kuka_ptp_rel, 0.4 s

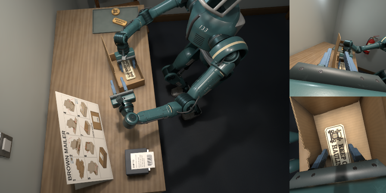R joints 52 16 -45 85 62 -98 139, 503 -38 882, -1 36 -93, 100 0 -1, 67. L joints 63 23 -18 50 119 -92 109, 604 156 1113, 0 -100 0, -100 0 -1, 39. Torso joints 373. Base. Camera 647 688 2083, -13 -39 -91, -94 33 0

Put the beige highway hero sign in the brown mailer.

R: PTP_REL {A1 2.42, A2 5.89, A3 4.23, A4 12.79, A5 0.33, A6 -3.36, A7 0.54}
R: GRIP(64.3)
L: PTP_REL {A1 0.08, A2 -0.05, A3 -0.03, A4 -0.20, A5 -0.03, A6 -0.04, A7 -0.07}
